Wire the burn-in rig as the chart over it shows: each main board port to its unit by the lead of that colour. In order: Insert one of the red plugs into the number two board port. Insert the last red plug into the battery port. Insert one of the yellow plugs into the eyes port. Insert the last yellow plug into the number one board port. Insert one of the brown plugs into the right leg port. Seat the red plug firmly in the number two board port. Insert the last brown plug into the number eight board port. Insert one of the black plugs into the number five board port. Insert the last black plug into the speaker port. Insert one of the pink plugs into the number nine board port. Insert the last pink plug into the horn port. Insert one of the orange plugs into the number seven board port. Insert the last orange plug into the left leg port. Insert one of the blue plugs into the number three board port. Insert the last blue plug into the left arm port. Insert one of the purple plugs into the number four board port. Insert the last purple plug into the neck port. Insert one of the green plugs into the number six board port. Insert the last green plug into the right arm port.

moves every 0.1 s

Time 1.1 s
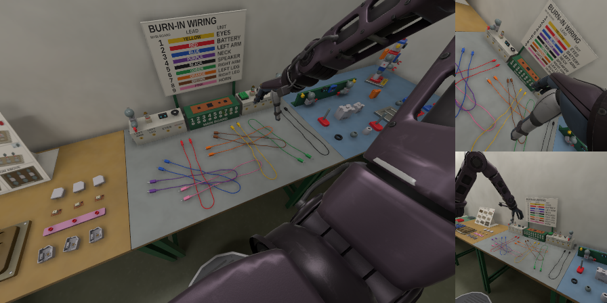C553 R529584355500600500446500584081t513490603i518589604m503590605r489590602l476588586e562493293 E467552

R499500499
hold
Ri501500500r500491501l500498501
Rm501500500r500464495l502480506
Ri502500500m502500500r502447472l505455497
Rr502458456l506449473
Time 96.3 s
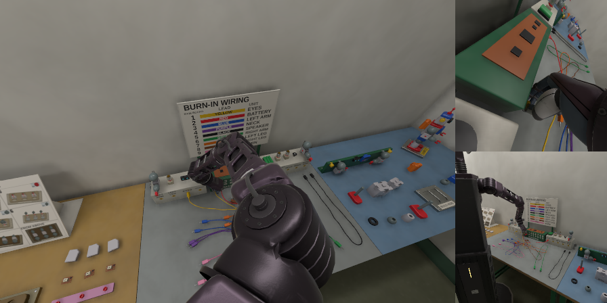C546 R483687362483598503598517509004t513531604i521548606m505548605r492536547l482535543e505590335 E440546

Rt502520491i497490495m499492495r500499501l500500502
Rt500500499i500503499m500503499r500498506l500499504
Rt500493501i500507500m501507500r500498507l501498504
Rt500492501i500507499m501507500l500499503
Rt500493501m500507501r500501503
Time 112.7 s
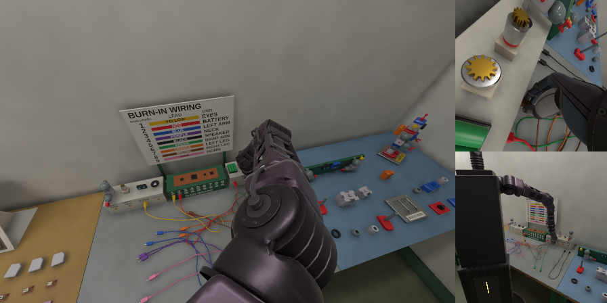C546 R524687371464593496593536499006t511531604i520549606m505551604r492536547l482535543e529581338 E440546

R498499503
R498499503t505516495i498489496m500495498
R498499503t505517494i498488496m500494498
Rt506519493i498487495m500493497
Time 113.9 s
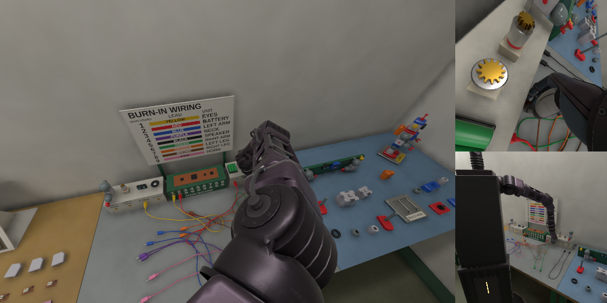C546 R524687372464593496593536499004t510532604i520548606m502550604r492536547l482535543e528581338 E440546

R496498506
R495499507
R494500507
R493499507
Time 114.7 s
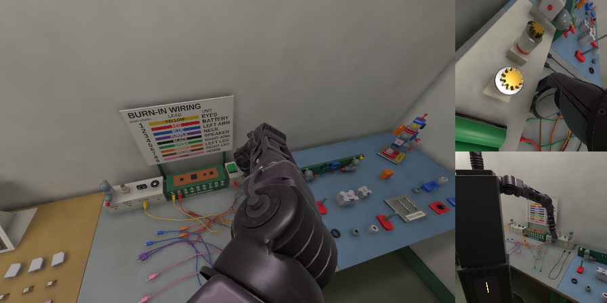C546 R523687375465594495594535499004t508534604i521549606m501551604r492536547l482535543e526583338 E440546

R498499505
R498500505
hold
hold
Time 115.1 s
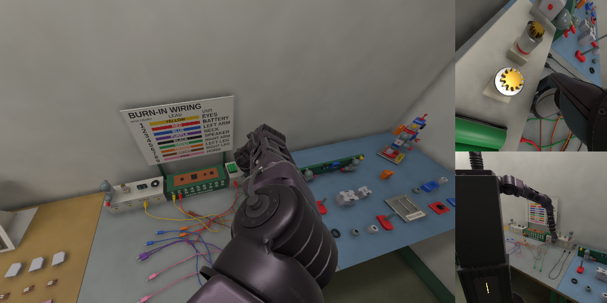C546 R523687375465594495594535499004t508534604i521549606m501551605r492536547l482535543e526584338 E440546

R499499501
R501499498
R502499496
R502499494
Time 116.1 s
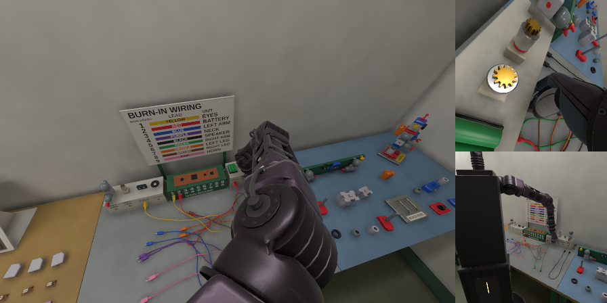C546 R524687373464593496593536499004t510533604i522548606m502549604r492536547l482535543e528582337 E440546

Rt502491500i498508499m502506501r500497506l501497505
Rt502489500i498509499m501508501r500498506l501498505
Rt501489500i499509500m501509502
Rt500494500i499504500m501504501l500500502
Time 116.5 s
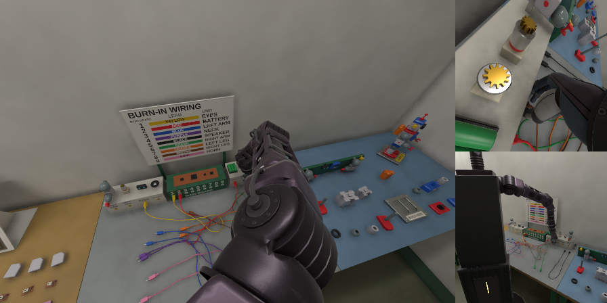C546 R524687373465593496594535499022t513522604i520557605m505557605r492533554l482532549e528582337 E440546

Rt500499500i499500500m501500500r500500501
Ri500499500m500499500r500500501
R501496497
R503491493
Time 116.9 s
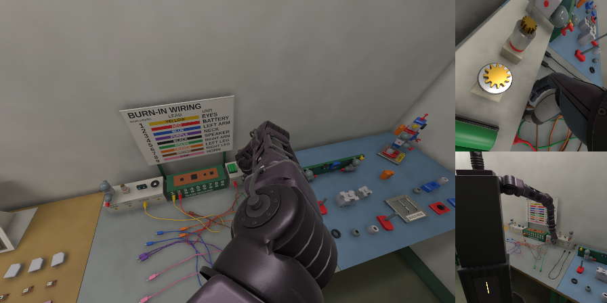C546 R524687372465593496594535499024t513521604i520557605m505558605r492534555l482532550e528581337 E440546

R509482484
R514474473
R516471463
R515473458
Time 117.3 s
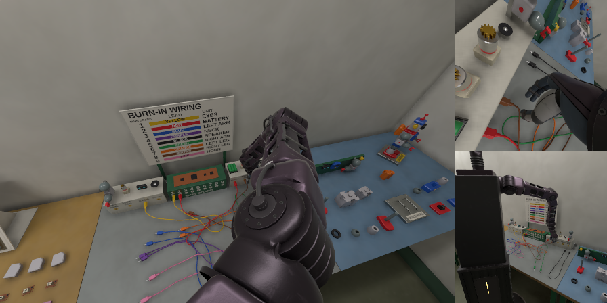C546 R529679364465594496594535499024t513521604i520557605m505558605r492534555l482532550e539570338 E440546

R512479460
R509484467
R504491480
hold
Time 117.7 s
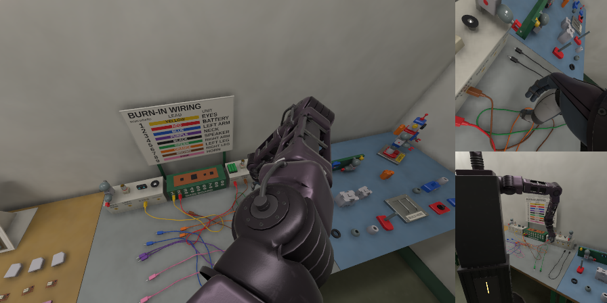C546 R532672352465593496594535499024t513521604i520557605m505558605r492534555l482532550e549562335 E440546

hold
hold
hold
R485500494499499503500
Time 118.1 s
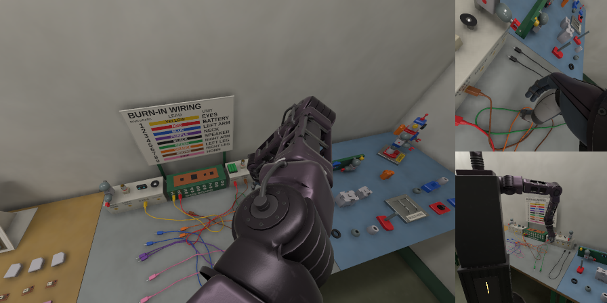C546 R533672351465593496594535499024t513521604i520557605m505558605r492534555l482532550e549562335 E440546

R469500488499499506500
R453501483499499508500
R445501480500499509500
R440501479499499511500
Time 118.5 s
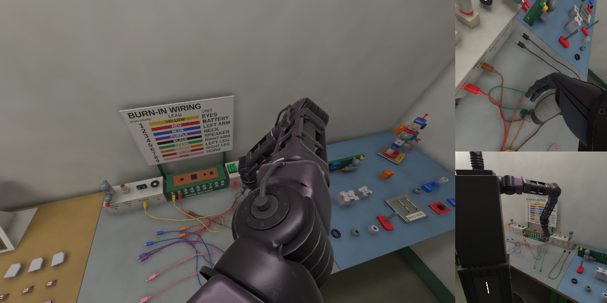C546 R517672346456590494590544500024t513521604i520557605m505558605r492534555l482532550e545565336 E440546

R439500479499498511500
R439500479499498511500
R440500478499498511500e473511507
R440501478499499511500
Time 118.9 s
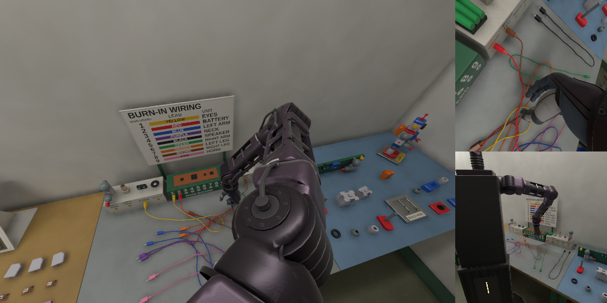C546 R496672339445583493583555501024t513521604i520557605m505558605r492534555l482532550e536569339 E440546

R440502479499499511500
R440506478499499510500
R441509479499498509500
R442515480499498508500
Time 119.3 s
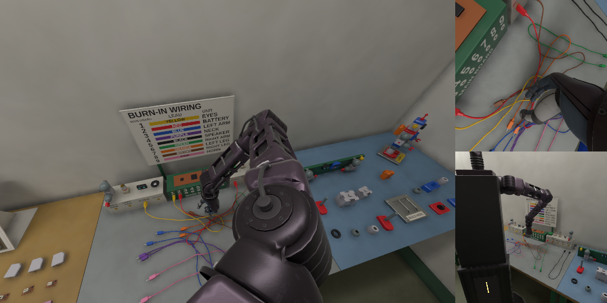C546 R472674331434575491575566502024t513521604i520557605m505558605r492534555l482532550e523576340 E440546

R444520483499499508500
R453524491500500506500e460522492
R466522500500500504500e467519491
R481514503
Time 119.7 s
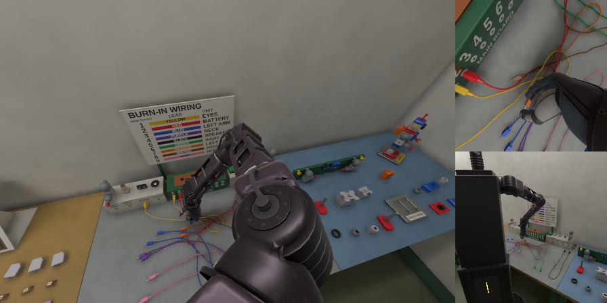C546 R451682327428568489568573502024t513521604i520557605m505558605r492534555l482532550e508585337 E440546

R493506502
hold
hold
hold
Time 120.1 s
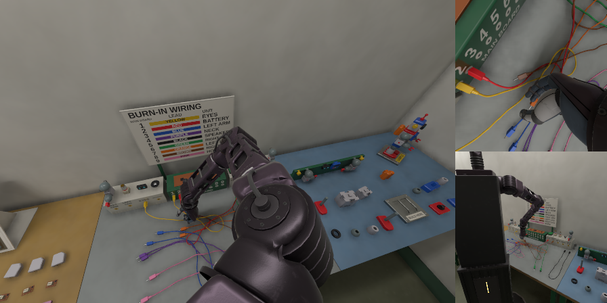C546 R449684327427568489568574502024t513521604i520557605m505558605r492534555l482532550e506586337 E440546

hold
hold
R501500499
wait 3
R502497508501500499500
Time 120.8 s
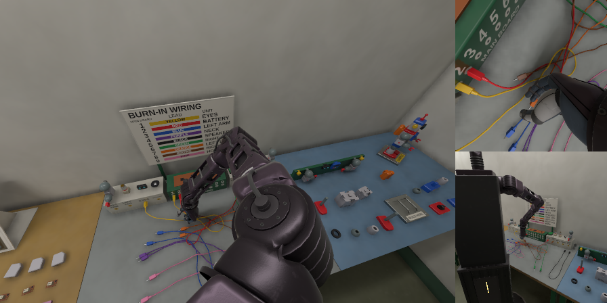C546 R449684327427568489568573502024t513521604i520557605m505558605r492534555l482532550e506586337 E440546

R503494519502500499500t500508498i499496499m500496498
R502493531503500498500t500502500i500498500m500498500
R500494537503500498500t501510498i499495499m500495499r500500499
R496498540503500498500t500497501i500501501m500501501r499500500
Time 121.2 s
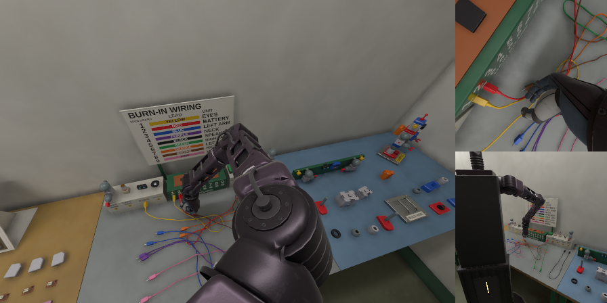C546 R450682338429570491570572504016t513526604i520554605m505554605r492534555l482532550e507584338 E440546

R491502538502500498500t500508498i500496499m500496499r500500499l500501499
R486508531t499496501i501502500m500502500r500500501l500500501
R483512520501500499500l500500501
R485513510m500502501
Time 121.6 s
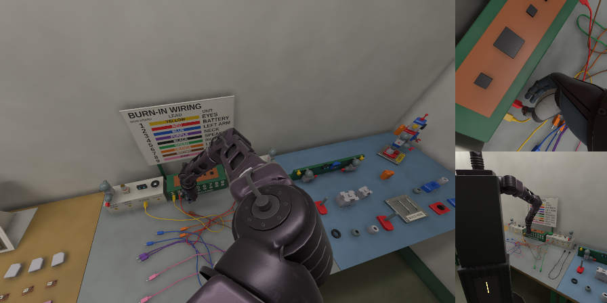C546 R446685351430571492571570505016t513526604i520554605m505555604r492533555l482533550e501588335 E440546

R488510504
R494506500
hold
hold
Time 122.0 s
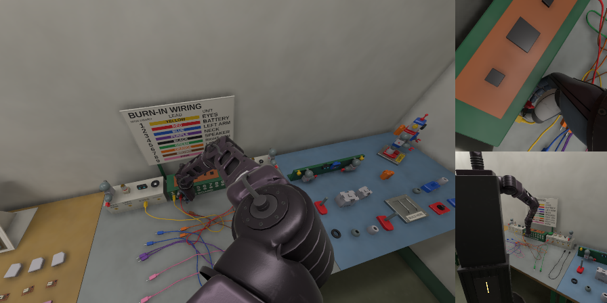C546 R442688352430571492571570506019t512524604i520555605m505555605r492534556l482533550e497591332 E440546

R500499499
hold
Rt500504500i500496500m500495500
hold
Rt500504500i500496500m500495500
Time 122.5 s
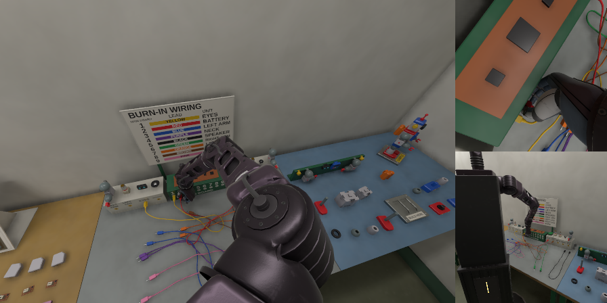C546 R442688352430571492571570506012t512527604i520552605m505551606r492534556l482533550e497591332 E440546

Rt500504500i500496500m500495500
Rt500499500i500496500m500500499
Ri500496500m500500499
hold
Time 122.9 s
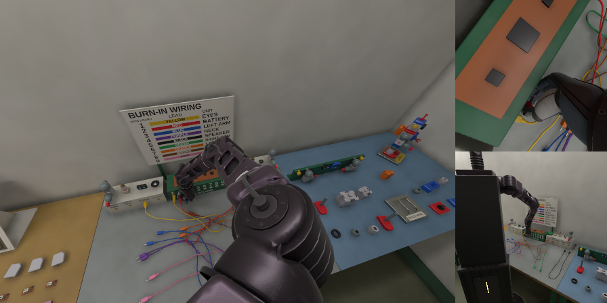C546 R442688352430571492571570506011t512526605i521549605m505551605r492534556l482533550e497591332 E440546

Rt501508498i499498499m500495499r500500499l500500499
Rt501515496i498495498m500492497r500500498l501500498
Rt502519494i498493497m499490496r500500497
Ri498492497l501500498
Rr500500498l501500498
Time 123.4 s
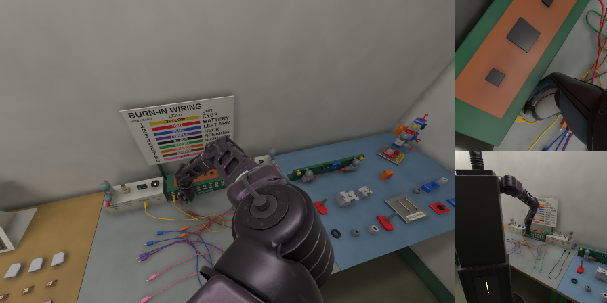C546 R442688352430571492571570506007t512529604i520548605m505549605r492534553l483533548e497591332 E440546

Rt501511496i499494498m500493497r500500498l500500498
Rr500500498l500500498
Rr500500498l500500498
R500499499t501515494i499493497m500492496r500500498
R499498500t503524490i498489496m499487494r500501498l500501499
R497498501t503528487i498487494m499485492l500501499
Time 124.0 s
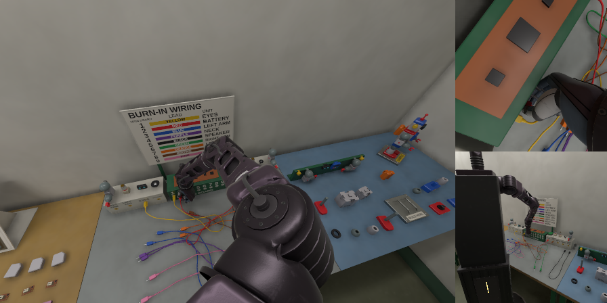C546 R442688352430571492571570506007t512529604i520548605m505549605r492534549l482533545e497591332 E440546

R496498503l500501499
R495498504t504530484i497485493m500483491r500501499l500501499
R495496505t505533481i496483492m499481489l500501499
R495495505t506536478i496481490m499479487r499501499
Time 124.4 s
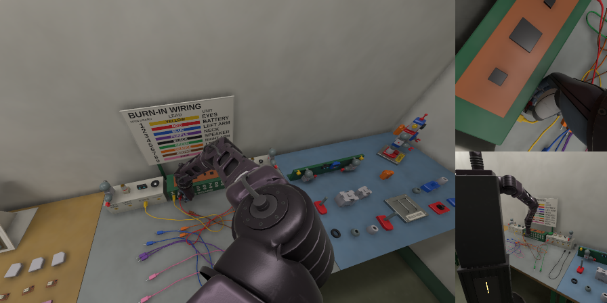C546 R441688353431572492571570506006t511531604i520549605m505549605r492535548l482534544e495592332 E440546

R497496506
R498497506r500501499
R498498506r500501499
R497499506
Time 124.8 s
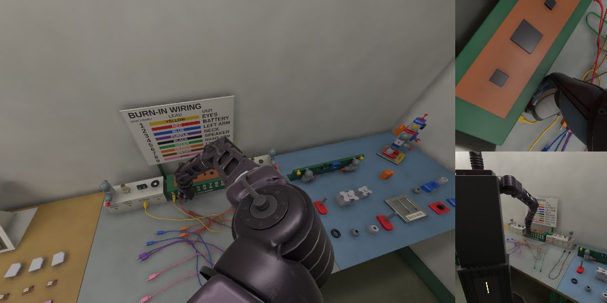C546 R442688353431572491572570506005t511531604i521548605m506550605r492536547l482535543e496592332 E440546

R497499506
R497499505
hold
Rt509535479
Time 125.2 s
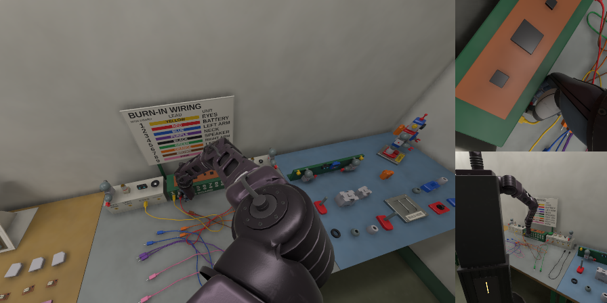C546 R441688354431572491571570506005t510531604i521548605m506550605r491536547l482535543e495592332 E440546

hold
R498499504
R500499502
R500499501
R501499499
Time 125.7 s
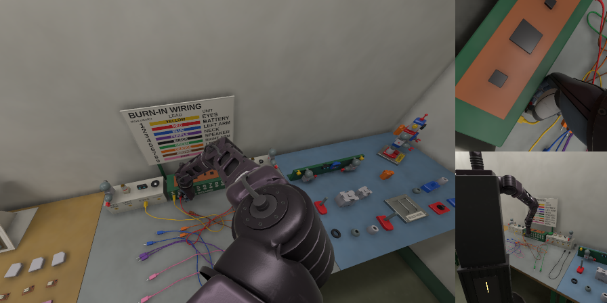C546 R442688353430571492571570506005t511531604i521548605m506549605r491536547l482535543e496592332 E440546

hold
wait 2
Rt504520492i497490496m499488494
Rt499500500i500499500m500499500
Rt500498500i500502500m500502500
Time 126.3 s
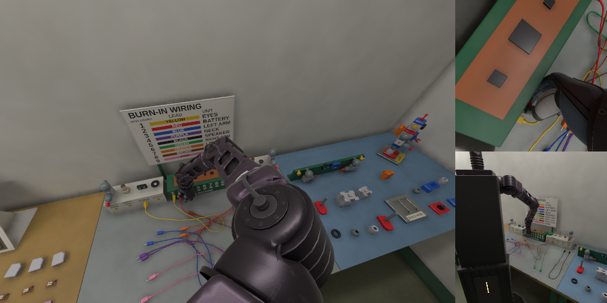C546 R442688353430571492571570506009t511528604i521549605m507550606r491536547l482535543e497592332 E440546

Rt500497500i501504500m500504500
Rt501495500i500506500m499506500r500500501l500500501
R500500498t501495500i499506500m499504500r500499504l500499503
Rt501497500i499503500r500499503l500499502
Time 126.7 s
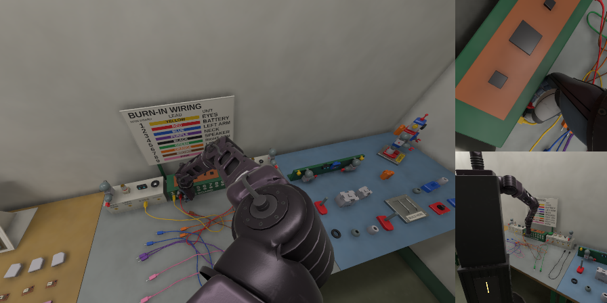C546 R442688353430571492571570506019t512523604i521555605m506556606r492535550l482534545e497591332 E440546

Rr500499505l500499504
R502498498r500500503
R504495496r500500503l501499503
R510489490l501499502
